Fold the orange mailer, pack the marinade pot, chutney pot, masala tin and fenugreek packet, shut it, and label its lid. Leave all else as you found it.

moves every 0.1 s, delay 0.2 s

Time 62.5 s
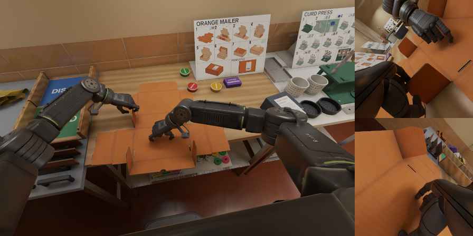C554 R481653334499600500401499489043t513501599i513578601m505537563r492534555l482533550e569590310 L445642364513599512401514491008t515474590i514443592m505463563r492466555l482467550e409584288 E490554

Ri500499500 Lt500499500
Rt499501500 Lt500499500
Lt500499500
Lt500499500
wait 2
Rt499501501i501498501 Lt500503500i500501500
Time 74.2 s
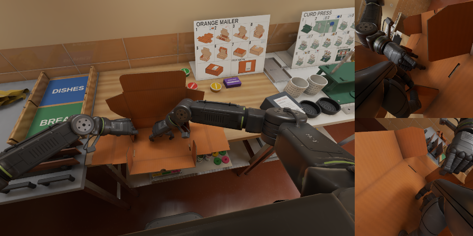C554 R481653335500600501401500489043t512502600i512578601m505537563r492534555l482533550e569590310 L450643336510593535401513493000t514465589i516454592m505462552r491464547l482465542e385586261 E490554

R502507499t499502500
R506494499499500501500
R511478498499500502500
R515462498499500503500
R519450497500500504500t500500498i500498497
R525448495500500505500t501505492i500494490
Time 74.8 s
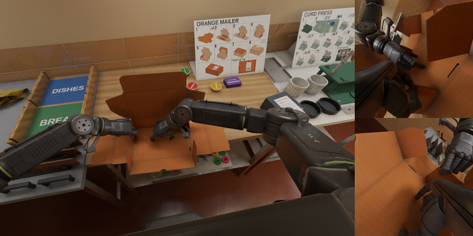C554 R483650334499600500401499489040t511504600i513576602m505537563r492534555l482533550e573588309 L450643335510593535401513493000t514465589i516454592m505462552r491464547l482465542e385586260 E490554

R531450493500500505500t502510491i500491490
R540454492501499506500t501508495i500493495e546476486
R548458489501499507500i500496499m500500499l500500499e551475479 Lt505484491i505518485
R552464485501499508500t500503499i500498500m500500499l500501500
R551472480501500507500t501506498i501494498l500500499
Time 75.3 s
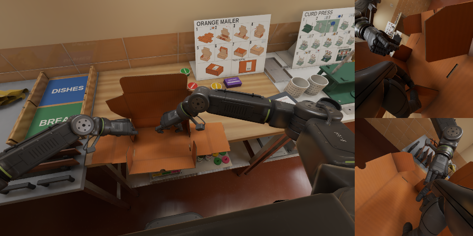C554 R493632332492600501401492489026t513513591i513566592m505537563r492534555l482533550e589580305 L450643335510593535401513493000t514465589i516454592m505462552r491464547l482465542e385586260 E490554

R544483473501500506500t501512497i502489496m500500497r500500498l500500498
R536492467t500499500i500499500m500500501r500500501l501500500
R528500461500499503500t500496501i499505502r500500501l500500501
R523504460500499502500i499506502
R516505469
